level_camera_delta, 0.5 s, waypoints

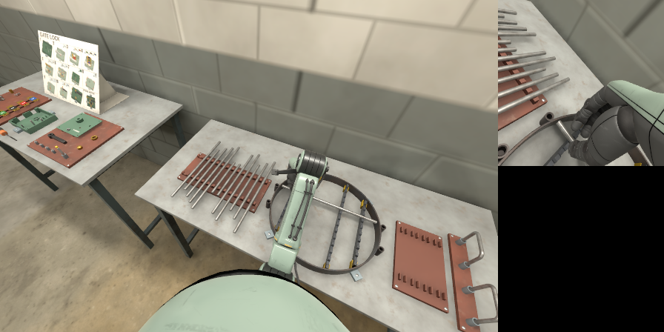R 172 682 506, 1 100 -7, 14 7 99, 15, tips 20 39 149, 31 73 150, 8 73 150, -13 48 79. Head -3 49. Camera 774, 0 75 66, 100 0 0

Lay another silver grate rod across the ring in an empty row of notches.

R320501567495435499500t500501500i500500500m500500500r500500501
